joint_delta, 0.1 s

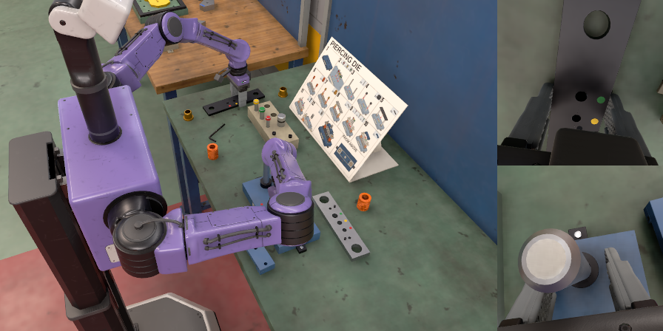R joints 89 11 69 87 -55 -127 28, 470 -97 56, 3 -56 -83, -100 -6 1, 52. L joints 110 46 12 58 -17 -61 5, 532 557 14, 0 0 -100, 14 -99 0, 56. Torso joints 812. Base. Camera 92 -775 1077, 24 66 -71, 94 -34 -1

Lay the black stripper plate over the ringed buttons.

R564519505544567474519500 L612503455577476476530490 T499 B500500500
